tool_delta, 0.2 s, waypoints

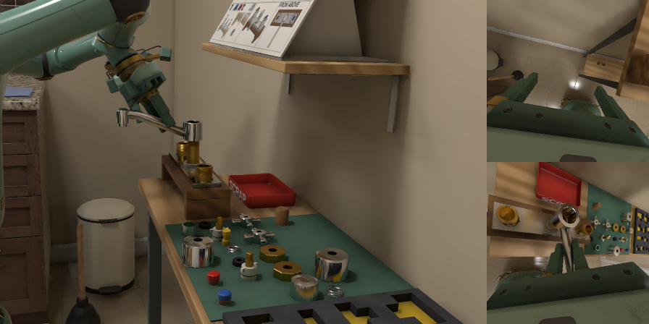R -153 223 1138, 56 80 -20, 50 -52 -69, 18. L -278 266 1476, 33 94 10, 29 0 -96, 110. Base. Camera 385, 1 25 97, 100 -4 0

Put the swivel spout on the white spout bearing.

R499498502500500500482 L500500500 B500500500
